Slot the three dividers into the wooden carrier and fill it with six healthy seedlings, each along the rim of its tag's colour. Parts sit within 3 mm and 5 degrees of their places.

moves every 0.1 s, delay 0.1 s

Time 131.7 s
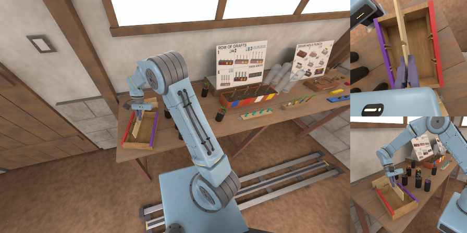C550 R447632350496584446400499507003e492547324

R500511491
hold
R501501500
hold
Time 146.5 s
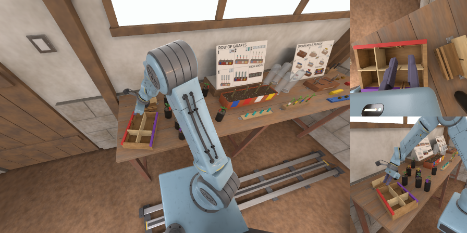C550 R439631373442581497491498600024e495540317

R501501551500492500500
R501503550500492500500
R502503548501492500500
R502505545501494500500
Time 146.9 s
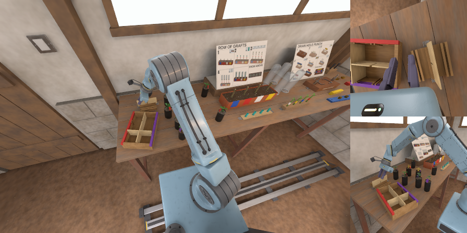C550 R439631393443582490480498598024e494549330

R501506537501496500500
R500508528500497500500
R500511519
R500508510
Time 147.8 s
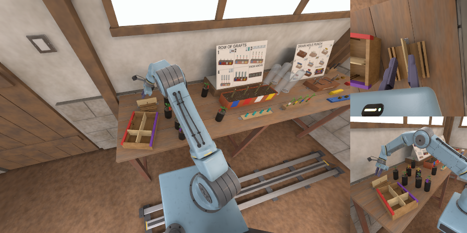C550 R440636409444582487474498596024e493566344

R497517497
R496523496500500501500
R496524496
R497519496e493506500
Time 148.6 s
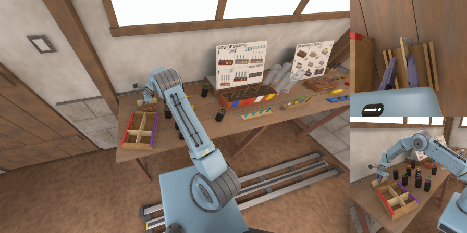C550 R438649407444581487474498596024e490570346

R500500500
R500500500500500500476
hold
hold
hold
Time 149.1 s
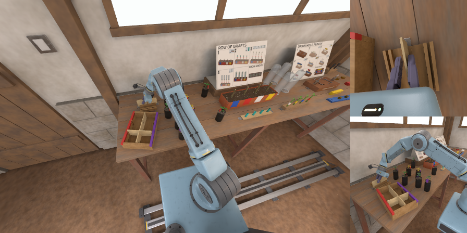C550 R438649407444581487474497596007e490570346

hold
hold
hold
R500492501
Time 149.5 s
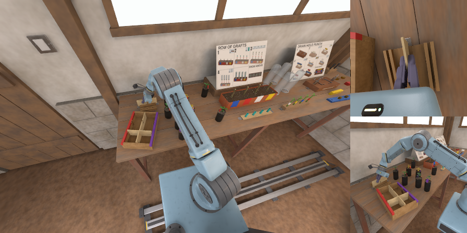C550 R438649406444582486474498596003e490570346

R500480501
R499469494501502500500
R500464484501505500500
R500470470500507500500
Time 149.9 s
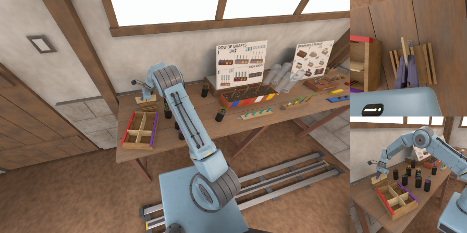C550 R438637403443582489477497597003e491561340

R500479460499509500500
R501489454499510500500
R502494452500510500500
R501498453500509500500
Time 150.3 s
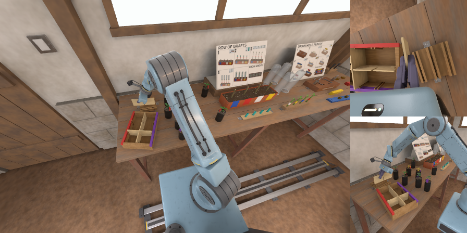C550 R438631386441581496490497599003e493548327

R501501453499509500500
R501502458499508500500
R501502465500506500500
R501504473500504500500
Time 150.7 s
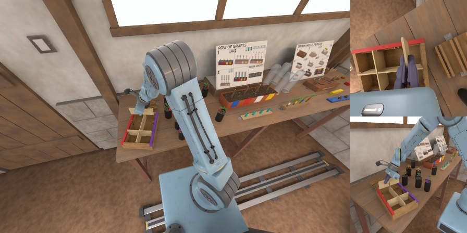C550 R438632366441581504504498600003e496536311

R501506479
R500505489
hold
hold
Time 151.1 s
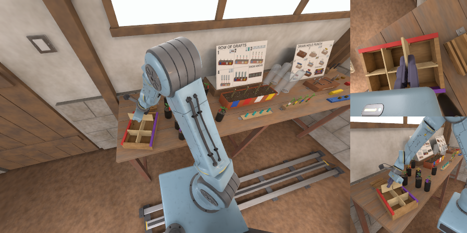C550 R439634360441580505505498600003e497535308

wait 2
R501500500
R501501498500500499500
R501502498
R500504499
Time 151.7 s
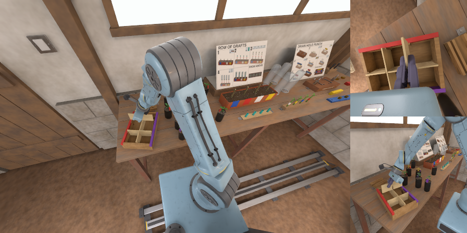C550 R439634359441581505505498600003e497535308

R500506500
R500506500
R500506499
R500506499
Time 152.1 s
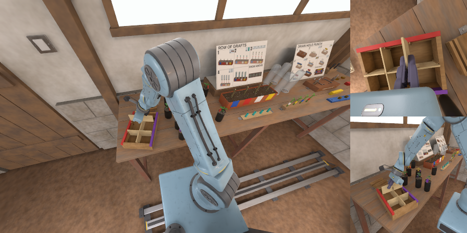C550 R439636359442581505505498600003e496536310

R500505500
R500505500
R500505500
R500506500
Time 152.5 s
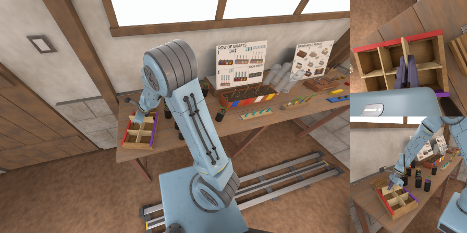C550 R439639359442581505505498600003e495537311

R500506500
R500506500
R500506500
R500505500
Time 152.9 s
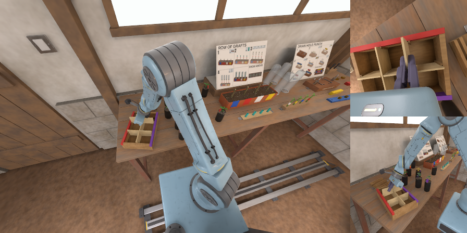C550 R439641359442581505505498600003e494538312

R500505500
R500505500
R500506500
R500506500
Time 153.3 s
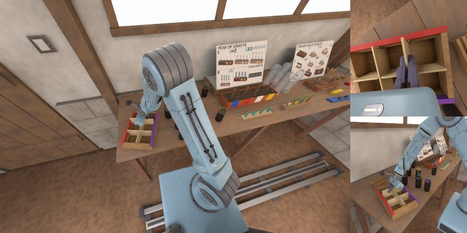C550 R439644359442581505505498600003e494539313

R500505500
R500505500
R500506500
R500506500
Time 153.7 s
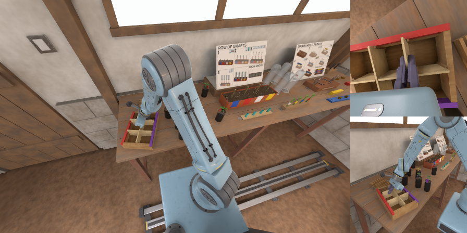C550 R439646359442581505505498600003e493540315

R501505500
R501505500
R500506500
R500505500
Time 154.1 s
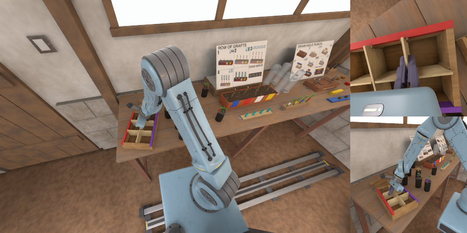C550 R439649359442581505505498600003e492542317

R500500500
hold
hold
hold
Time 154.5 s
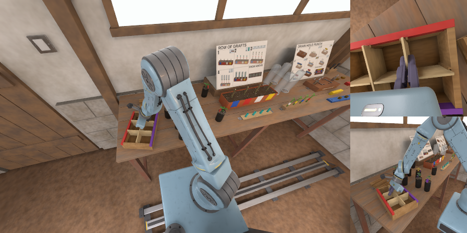C550 R439649359441581505505498600003e492542317

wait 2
R500500500500500500540
R500500500500500500540
R500500500500500500540
R500500500500500500537
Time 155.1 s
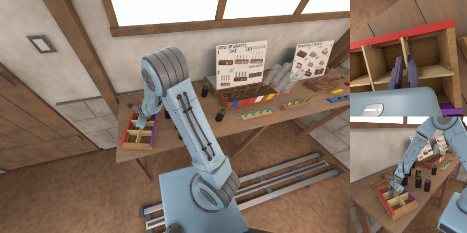C550 R439649359441581505505498600018e492542317

hold
hold
R500499500
R500489501
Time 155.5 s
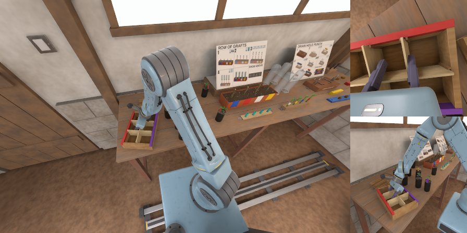C550 R439649359441581505505498600049e492542317

R500477501
R500466502
R501459505
R513463511500502500500
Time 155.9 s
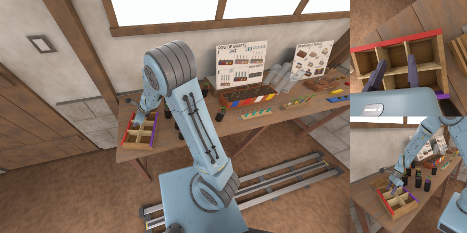C550 R439635361441581505505498600049e497535309

R529473518500503500500
R539483524500506500500
R542490525500509500500
R544494526500512500500
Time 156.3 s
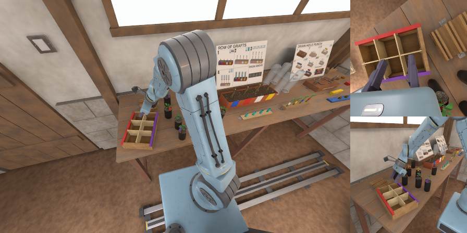C550 R455626370442581510514498599049e506531308

R544495527500513500500
R544496527500513500500
R543497526500514500500
R543497525500514500500
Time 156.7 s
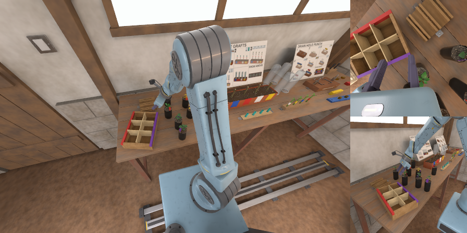C550 R475624382445581522535498594049e512530310

R544498525500513500500
R544499526500513500500
R544499527500514500500
R545498527500514500500
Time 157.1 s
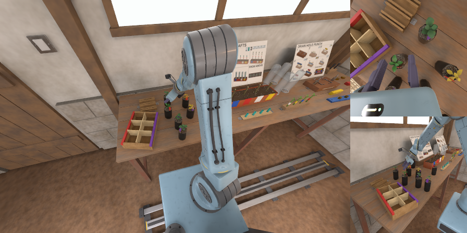C550 R494623393451581532553499585049e516531314

R544499526500513500500
R545500526500513500500
R545499526500514500500
R545499526500514500500
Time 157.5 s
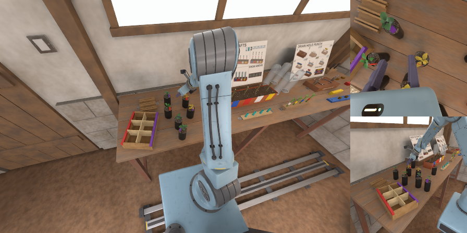C550 R514623405458581542569499572049e520534321

R544500526500514500500e504510517
R544500525501513500500e504511518
R546500526501513500500
R546500526500514500500
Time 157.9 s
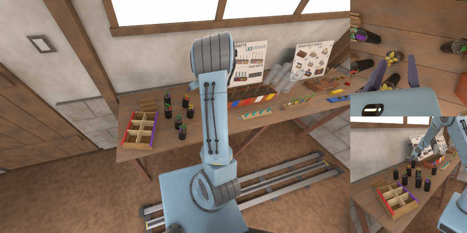C550 R534622417467580550583499556049e523539329

R545501525500514500500
R543500524500512500500
R543500524501510500500
R538500522501507500500
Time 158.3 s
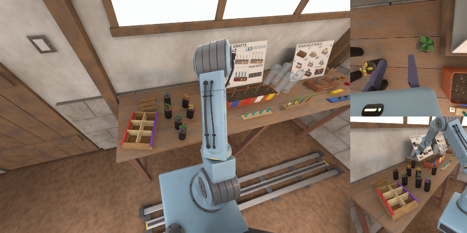C550 R552622426476581554591500541049e526544336

R532500518500504500500
R524500513
R517501510
R509500506
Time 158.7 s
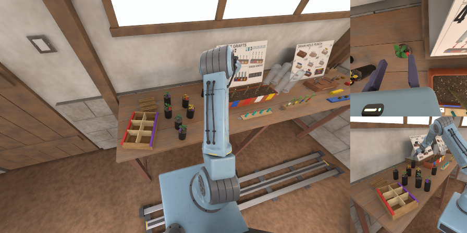C550 R565622434478581555593500537049e533551344

hold
R500499500
hold
R500500500500500500515
hold
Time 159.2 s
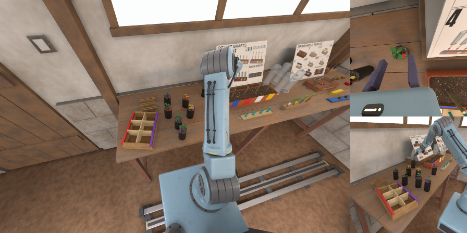C550 R566623434478580555593500537049e534551345

hold
hold
R500501500
R499509502
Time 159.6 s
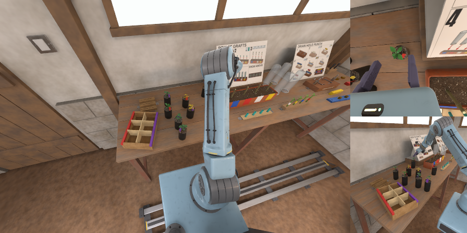C550 R566623434478580555593500537064e534551345

R497519505501500500500
R496527507
R496531507
R496530507
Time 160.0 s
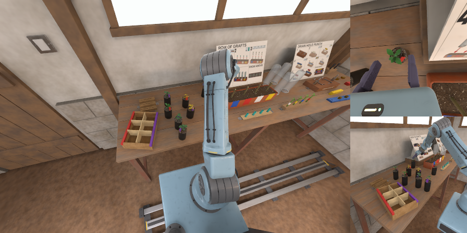C550 R565632437478580556593500537064e534557349

R496524505
R495517502
R494512501500501500500
R495507500
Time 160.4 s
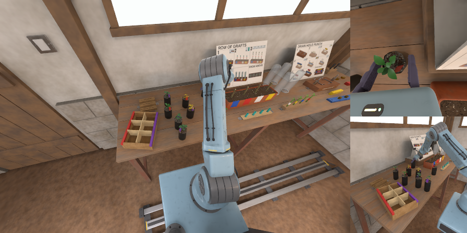C550 R563641439478580556593500536064e534561352

hold
hold
hold
R500500500500500500473
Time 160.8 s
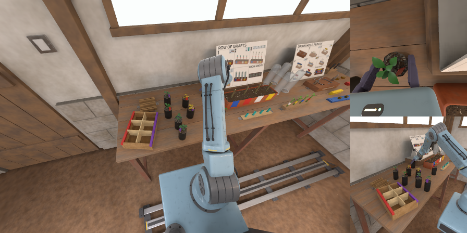C550 R562643439479580556593500536064e534561352

hold
hold
hold
hold
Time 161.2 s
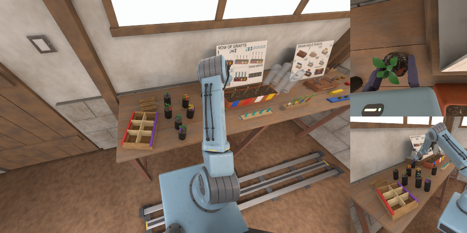C550 R562643439479580556593500536049e533561352

hold
R500499500
R500489501
R499476500
R496463497500499500500
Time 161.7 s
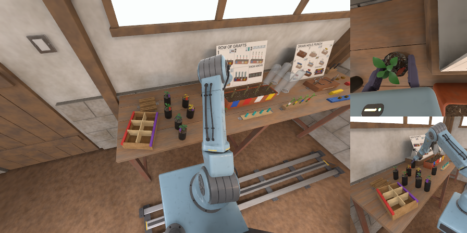C550 R562639439479580556593500536048e533559351

R491456495500498500500
R483455492500496500500
R476458488500494500500
R468463483500492500500
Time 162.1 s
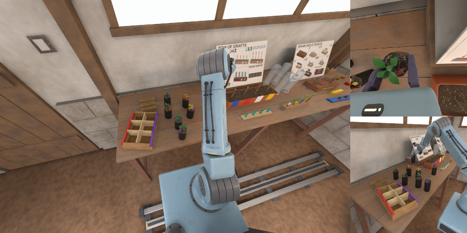C550 R556621436476580555592499540048e529549341

R463470481500492500500
R458476479500492500500
R456480477500491500500
R455484476500491500500
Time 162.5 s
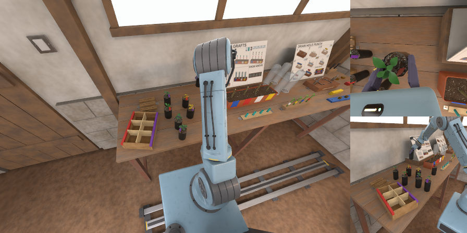C550 R539608427470580552586499551048e523539329

R455488477500491501500
R454491476500491501500
R454494475499491500500
R454496475499492500500
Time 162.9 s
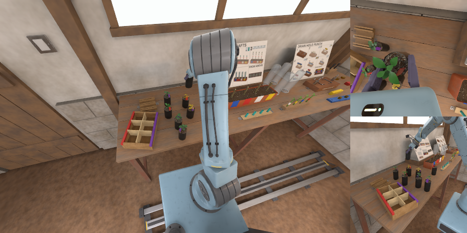C550 R522604418464579549579499561048e520534320

R453497476500492500500
R454497476500491500500
R454499475500491500500
R454501474500491500500e489495483
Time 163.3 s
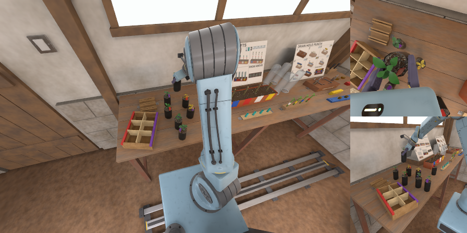C550 R499602405457580543569499572048e515529309

R454501475500491500500
R454502476500492500500
R455503476500492500500
R454505475500491500500
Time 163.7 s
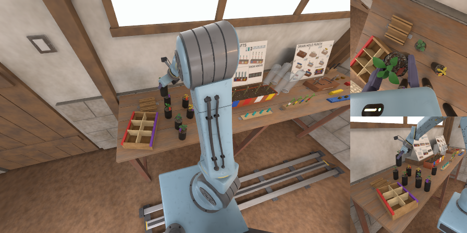C550 R478604394452580537559498580048e510527302

R455506475500491500500
R456508476500492500500
R455511475499491500500
R458516477499492500500
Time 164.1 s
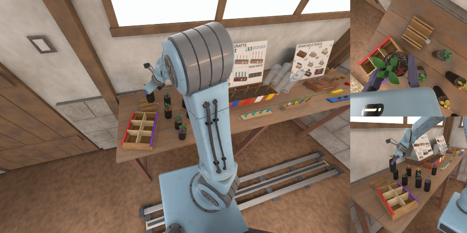C550 R461606385449580531550498587048e507528300

R461519479500494501500
R469523482500496500500
R479524488500498500500
R488522493
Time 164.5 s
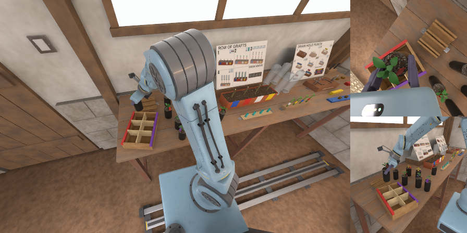C550 R444615376446580526541498591048e500530300

R494518496
R498511498
hold
hold
